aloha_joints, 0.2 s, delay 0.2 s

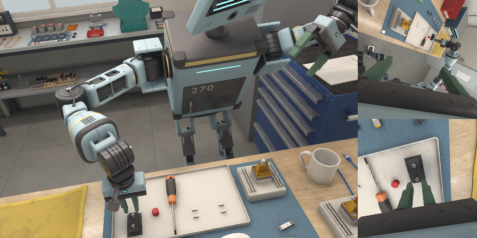R joints 120 57 -94 88 -88 90 -147, 546 -387 63, 0 0 -100, -4 -100 0, 20. L joints 164 63 -100 113 -40 68 -112, 403 173 363, 16 -69 -71, 17 -69 70, 110. Torso joints 411. Base. Camera 1041 -293 740, -78 11 -61, 20 98 -7
[2.856, 1.091, -1.748, 1.980, -0.695, 1.195, -1.950, 1.00, 2.100, 1.002, -1.644, 1.536, -1.531, 1.562, -2.572, 0.18, 0.411, 0.000, 0.000, 0.000]

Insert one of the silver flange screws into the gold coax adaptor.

[2.856, 1.091, -1.748, 1.980, -0.696, 1.195, -1.950, 1.00, 2.070, 1.005, -1.650, 1.539, -1.547, 1.530, -2.571, 0.18, 0.411, 0.000, 0.000, 0.000]
